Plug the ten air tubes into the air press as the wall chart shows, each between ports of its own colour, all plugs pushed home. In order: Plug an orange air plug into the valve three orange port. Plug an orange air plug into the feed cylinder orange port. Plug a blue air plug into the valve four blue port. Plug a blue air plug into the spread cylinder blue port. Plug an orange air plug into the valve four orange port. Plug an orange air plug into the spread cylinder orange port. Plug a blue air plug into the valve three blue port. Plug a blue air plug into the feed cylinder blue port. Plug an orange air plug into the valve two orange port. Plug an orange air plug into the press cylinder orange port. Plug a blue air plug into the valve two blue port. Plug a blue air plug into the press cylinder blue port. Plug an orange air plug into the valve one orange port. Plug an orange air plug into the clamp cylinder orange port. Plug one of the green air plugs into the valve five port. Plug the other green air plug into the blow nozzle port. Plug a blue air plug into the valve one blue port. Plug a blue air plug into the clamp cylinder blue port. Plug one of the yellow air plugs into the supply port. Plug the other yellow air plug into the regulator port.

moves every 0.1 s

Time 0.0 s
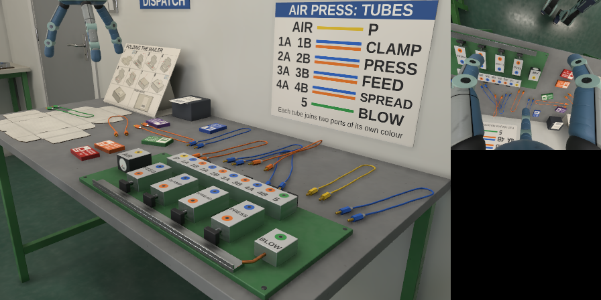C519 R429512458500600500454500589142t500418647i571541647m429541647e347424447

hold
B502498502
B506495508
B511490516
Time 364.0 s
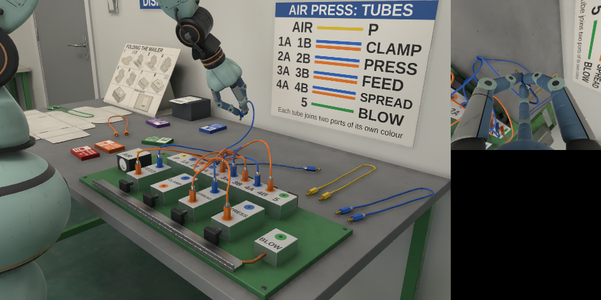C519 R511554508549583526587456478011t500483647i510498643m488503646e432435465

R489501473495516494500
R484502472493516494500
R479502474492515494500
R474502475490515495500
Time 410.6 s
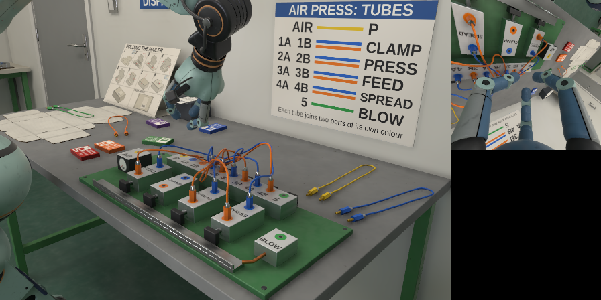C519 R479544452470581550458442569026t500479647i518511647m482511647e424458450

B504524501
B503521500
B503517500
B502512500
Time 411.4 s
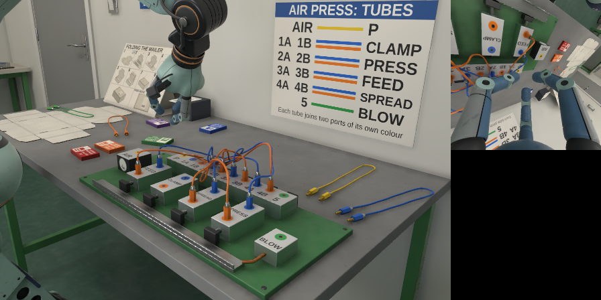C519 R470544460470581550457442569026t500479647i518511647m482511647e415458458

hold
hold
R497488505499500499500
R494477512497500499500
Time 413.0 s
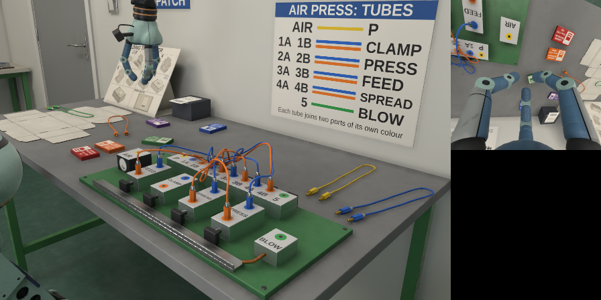C519 R443534518488599507455489588026t500479647i518511647m482511647e378428495

R477500550487502495500
R477500549488502494500
R477500549488501494500
R477500549488501495500
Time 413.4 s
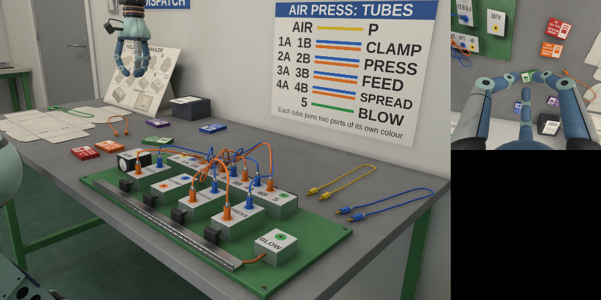C519 R433534540497599487456511589026t500479647i518511647m482511647e373428505

R477501550488502494500
R477501549488502494500
R477502549489501494500
R477505549489501494500
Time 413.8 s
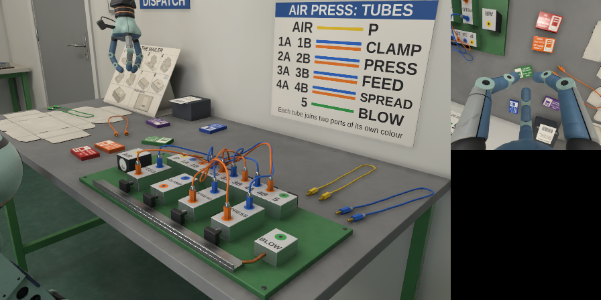C519 R422534562506595468460531586026t500479647i518511647m482511647e373435520

R477510548489502494500
R478516546489501494500
R480525542489501494500
R483533537490501494500
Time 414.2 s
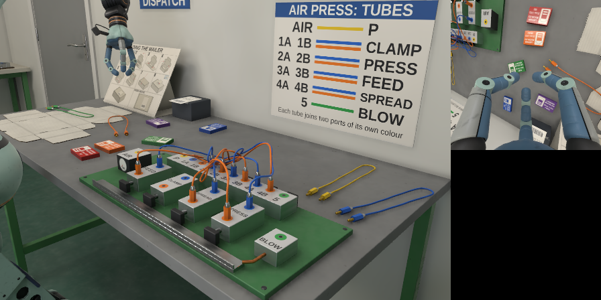C519 R413541581514587452466550580026t500479647i518511647m482511647e372449540

R487542529490501494500
R490548521491501495500
R493552514491500495500
R496551508492500495500
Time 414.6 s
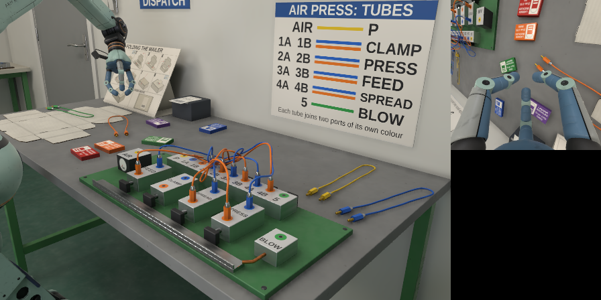C519 R408561591520577439472564572026t500479647i518511647m482511647e371472557

R498549503493500495500
R499544501494500496500
R500537500497500497500
R500528500
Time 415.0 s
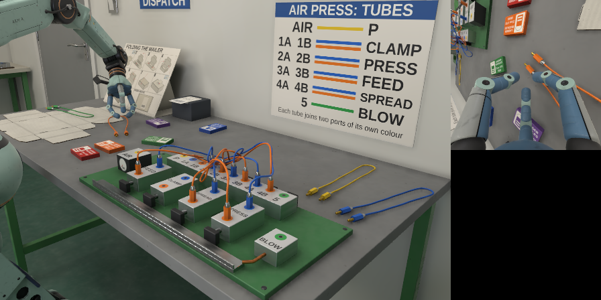C519 R408580592524569432477572565026t500479647i518511647m482511647e371491564

R500515500
hold
R500500500500500500500
hold
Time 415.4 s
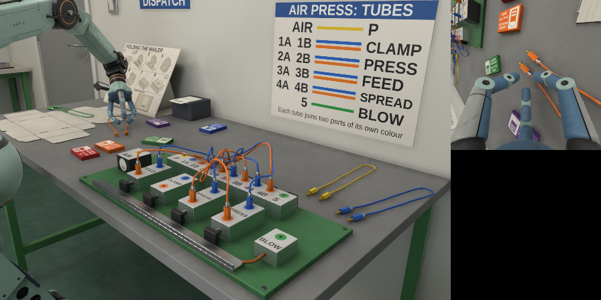C519 R408584592524569432477572565026t500479647i518511647m482511647e371494565

hold
R504504490500501500500
R507508482500502500500
R507510483500503500500
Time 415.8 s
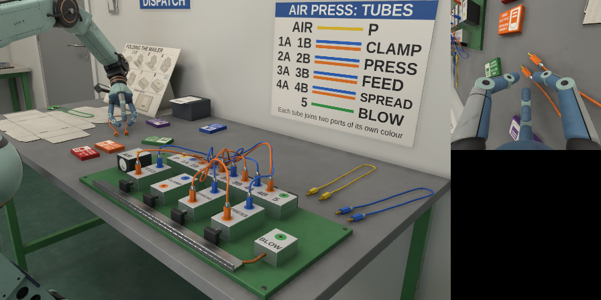C519 R409586588523569432478572566026t500479647i518511647m482511647e373493564

R505512488
R503513493500501500500
R501511495
R501509497
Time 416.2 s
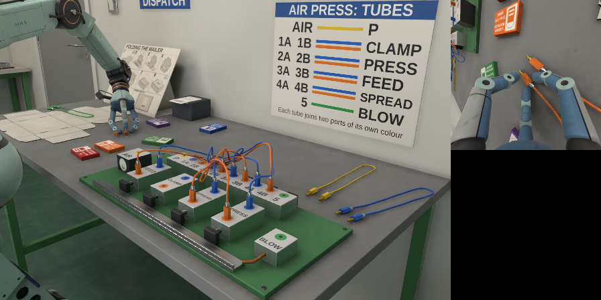C519 R411591584522569431479572566026t500479647i518510646m482510646e375494563

R501508498
Rm499502501
Rm499504502
Ri501506502m498506502
hold
Rt500505500i491499501m509499501
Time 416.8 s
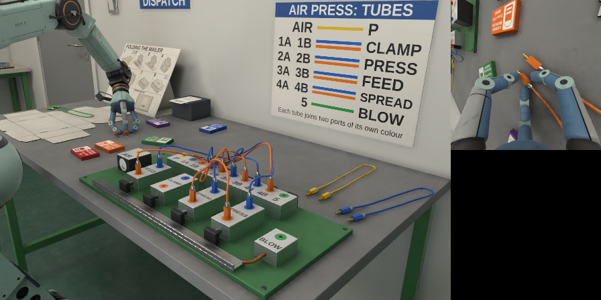C519 R411592585522570432479572567023t500479647i518507645m483507645e375495563

Ri486496495m514496495
Ri487497495m513496495
Ri493500497m506500497
Ri494503499m504503499
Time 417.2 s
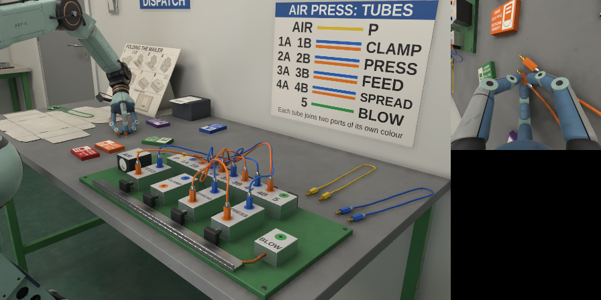C519 R411593584522570431479572566011t500484647i513503644m488503644e375495563

Ri495503500
Rm505502500
hold
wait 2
R500496499
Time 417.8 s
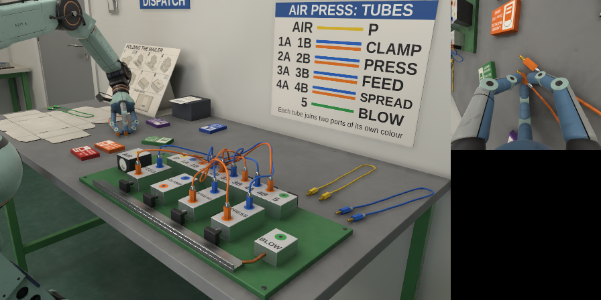C519 R411592584522569431479572566012t500484647i513504645m488504645e375495563

R500489499
R501481500i494500498m506500498
R500479500i492498497m508498497
R500486500i490497497m510497497
